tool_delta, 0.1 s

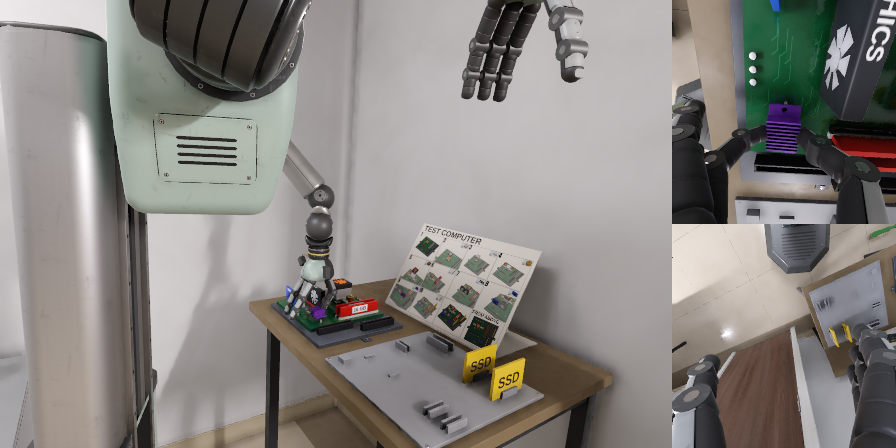R 203 -92 469, 0 100 0, -20 0 98, 126, tips 0 -75 145, 23 74 147, 0 74 147, -23 74 147. L -33 433 1066, 1 100 0, 84 -1 54, 24, tips 0 20 143, 23 -82 144, 0 -21 146, -23 -89 140. Base. Camera 482, 1 18 98, 100 -5 0

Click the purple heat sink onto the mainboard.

R500500500 L500500500502500500485t500461476i500500500m500558452r500500500
